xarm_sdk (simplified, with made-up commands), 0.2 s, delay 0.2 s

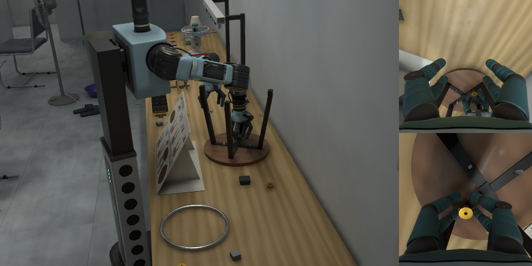R 454 -40 46, 1 -9 -100, -98 -19 1, 15, tips 19 -15 131, 19 16 131, -19 21 132, -19 -20 131. L 394 148 145, 0 0 -100, 100 9 0, 70, tips 18 43 131, 19 -43 131, -19 -43 131, -19 43 131. Base. Camera -382 -1700 1025, 32 83 -46, 92 -38 -5
right.set_servo_cartesian([453.7, -40.5, 46.4, 179.7, -5.2, -78.9])
right.set_gripper_position(114)
right.move_thumb(18.5, -15.5, 130.8)
right.move_index(18.6, 15.7, 130.6)
right.move_middle(-18.6, 20.5, 131.7)
right.move_ring(-18.6, -20.4, 130.7)
left.set_servo_cartesian([394.1, 148.2, 144.6, -180.0, -0.1, 95.1])
left.set_gripper_position(530)
left.move_thumb(18.2, 43.2, 130.9)
left.move_index(18.6, -42.7, 131.2)
left.move_middle(-18.6, -42.9, 131.2)
left.move_ring(-18.6, 42.6, 130.9)
base.move(0.0, 0.0, 0.0)

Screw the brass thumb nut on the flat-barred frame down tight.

right.set_servo_cartesian([441.0, -38.2, 46.5, 179.9, -5.3, -122.2])
right.set_gripper_position(0)
right.move_thumb(18.5, -6.3, 126.6)
right.move_index(18.6, 0.1, 123.6)
right.move_middle(-18.6, -0.1, 123.4)
right.move_ring(-18.6, 0.3, 123.6)
left.set_servo_cartesian([394.3, 148.1, 144.5, -180.0, -0.2, 95.1])
left.set_gripper_position(534)
left.move_thumb(18.2, 43.4, 130.9)
left.move_index(18.6, -42.6, 131.1)
left.move_middle(-18.6, -43.2, 131.2)
left.move_ring(-18.6, 42.6, 130.8)
base.move(-0.1, -0.1, 0.0)
